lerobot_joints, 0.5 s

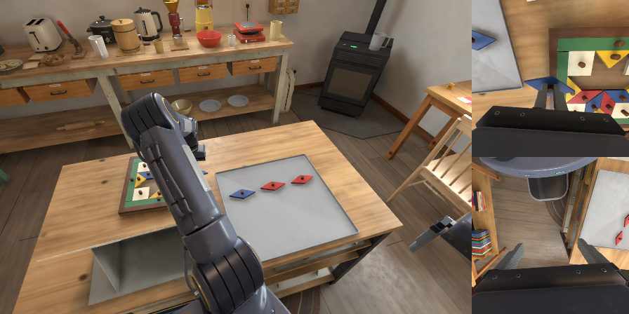R joints -45 24 -4 87 -13 83 45, 378 2 398, 0 0 -100, 0 100 0, 110. L joints 98 37 29 80 -29 50 4, 145 693 93, 0 0 -100, -91 41 0, 12. Torso joints 586. Base. Head 62 46. Camera 10 72 802, 33 61 -72, 88 -47 0
{"right_j1.pos": -45.4, "right_j2.pos": 23.9, "right_j3.pos": -4.2, "right_j4.pos": 87.1, "right_j5.pos": -13.3, "right_j6.pos": 82.7, "right_j7.pos": 44.6, "right_grip.pos": 100, "left_j1.pos": 97.7, "left_j2.pos": 37.4, "left_j3.pos": 28.6, "left_j4.pos": 79.7, "left_j5.pos": -28.6, "left_j6.pos": 49.6, "left_j7.pos": 4.0, "left_grip.pos": 11, "t1.pos": 586.4, "forward.pos": 0.0, "left.pos": 0.0, "turn_left.pos": 0.0, "pan.pos": 61.7, "tilt.pos": 45.9}

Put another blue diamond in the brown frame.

{"right_j1.pos": -45.4, "right_j2.pos": 23.9, "right_j3.pos": -4.2, "right_j4.pos": 87.2, "right_j5.pos": -13.3, "right_j6.pos": 82.7, "right_j7.pos": 44.6, "right_grip.pos": 100, "left_j1.pos": 106.9, "left_j2.pos": 42.9, "left_j3.pos": 30.6, "left_j4.pos": 70.0, "left_j5.pos": -26.7, "left_j6.pos": 53.0, "left_j7.pos": -16.1, "left_grip.pos": 7, "t1.pos": 586.4, "forward.pos": -0.2, "left.pos": 0.1, "turn_left.pos": 0.0, "pan.pos": 61.7, "tilt.pos": 46.0}
